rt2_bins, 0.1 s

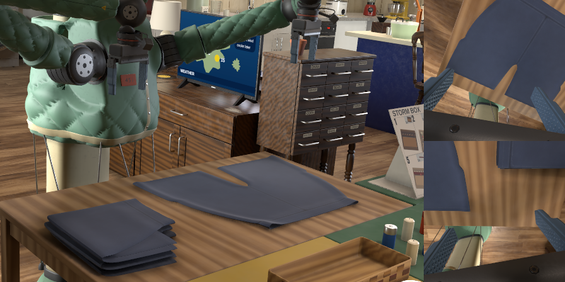R 486 -414 340, 0 0 -100, 0 -100 0, 110. L 745 112 418, 0 0 -100, 0 -100 0, 110. Base. Camera 1678 -1734 694, -54 80 -27, 81 58 7

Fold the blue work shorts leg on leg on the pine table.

0 128 126 127 128 128 128 0 128 126 128 128 128 128 0 128 128 128
